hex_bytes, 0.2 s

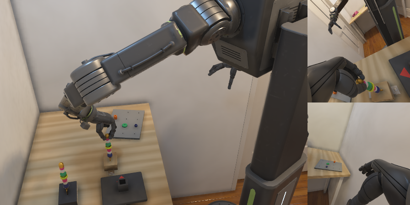R 272 676 1149, -49 86 -14, -76 -34 55, 81, tips 13 -10 103, 18 89 104, 3 90 105, -11 90 102, -24 88 86. L -173 742 869, 0 100 0, -86 0 -52, 9, tips 14 -28 104, 20 -48 105, 4 -51 105, -8 -36 47, -18 -35 43. Base. Camera 882, 0 57 82, 100 1 0

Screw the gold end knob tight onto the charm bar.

8008008008008008000008008008008008008008008008008008008008008008007FE7F78018007FD3A7DBE8058188048037E38047FF7E4804800800800800800800800800800
